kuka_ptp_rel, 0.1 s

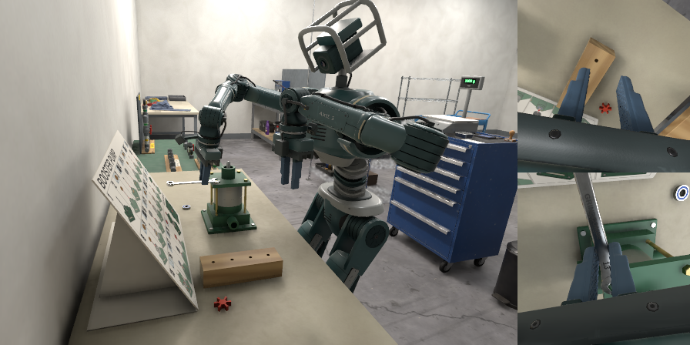R joints 106 -1 -112 72 -76 83 -121, 499 16 187, 9 -19 -98, 16 -97 20, 13. L joints 95 73 -77 134 104 -102 -101, 310 271 252, -1 0 -100, -29 96 0, 31. Torso joints 428. Base. Camera 638 1021 523, -29 -91 -29, -95 29 4

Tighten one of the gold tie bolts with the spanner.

R: PTP_REL {A1 0.05, A2 0.31, A3 -0.03, A4 0.30, A5 -0.06, A6 -0.06, A7 -0.02}
R: GRIP(0.4)
